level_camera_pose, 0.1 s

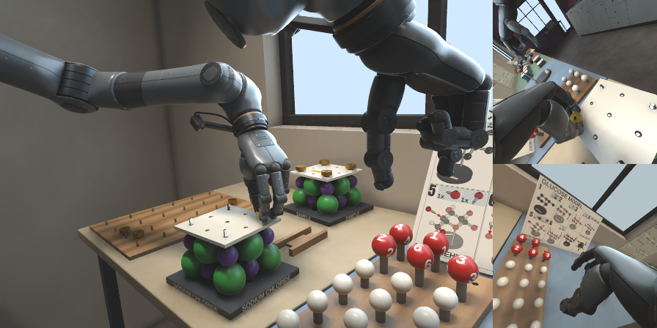R 162 85 331, 0 100 0, 97 0 22, 40, tips 17 8 124, 27 84 125, 6 44 75, -13 40 67. L 13 201 579, 1 100 1, -41 0 91, 17, tips 17 -31 123, 25 -66 125, 6 -64 124, -13 -40 58. Base. Camera 329, -2 20 98, 100 8 0
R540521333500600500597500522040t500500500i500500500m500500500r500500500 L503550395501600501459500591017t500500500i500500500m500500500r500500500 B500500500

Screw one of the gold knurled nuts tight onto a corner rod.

R540521333500600500597500522039 L503550395500600500490500600004t500501500i500501500m500501500r500500501
